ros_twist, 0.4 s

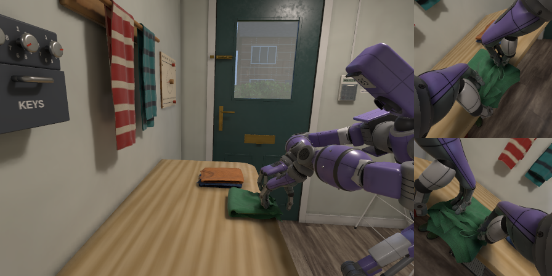R 559 -61 42, 23 8 -97, 95 19 24, 0, tips 14 39 125, 22 50 125, 4 50 126, -12 47 122. L 537 43 43, -6 -1 -100, -91 42 5, 58, tips 15 -10 124, 21 -83 125, 4 -83 125, -13 -84 122. Base. Camera 760 788 449, 5 -98 -21, -100 -6 2

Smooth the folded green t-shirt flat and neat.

right_twist: {linear: {x: -0.008, y: -0.005, z: 0.012}, angular: {x: 0.01, y: -0.07, z: 0.00}}
right_gripper: {position: 0.001}
right_thumb: {thumb_x: 0.000, thumb_y: 0.000, thumb_z: 0.000}
right_index: {index_x: 0.000, index_y: 0.000, index_z: 0.000}
right_middle: {middle_x: 0.000, middle_y: 0.000, middle_z: 0.000}
right_ring: {ring_x: 0.000, ring_y: 0.000, ring_z: 0.000}
left_twist: {linear: {x: -0.010, y: 0.001, z: 0.000}, angular: {x: 0.00, y: 0.00, z: 0.00}}
left_gripper: {position: 0.058}
left_thumb: {thumb_x: 0.000, thumb_y: 0.000, thumb_z: 0.000}
left_index: {index_x: 0.000, index_y: 0.000, index_z: 0.000}
left_middle: {middle_x: 0.000, middle_y: 0.000, middle_z: 0.000}
left_ring: {ring_x: 0.000, ring_y: 0.000, ring_z: 0.000}
cmd_vel: {linear: {x: 0.000, y: 0.000}, angular: {z: 0.000}}
